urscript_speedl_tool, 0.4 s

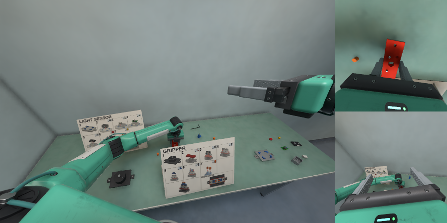R 200 131 254, -51 32 80, 86 11 51, 110. L 52 712 483, 0 100 -1, 99 0 11, 44. Base. Head 15 40. Camera 1637, 0 64 77, 100 0 0

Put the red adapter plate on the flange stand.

speedl(in_tool([0.000, 0.000, 0.000, 0.00, 0.00, 0.00]), a=5) # right
rq_move(0) # right
speedl(in_tool([-0.070, -0.149, -0.194, 0.00, 0.00, 0.72]), a=5) # left
rq_move(177) # left
set_base([0.000, 0.000, 0.000])
set_head([0.00, 0.00])
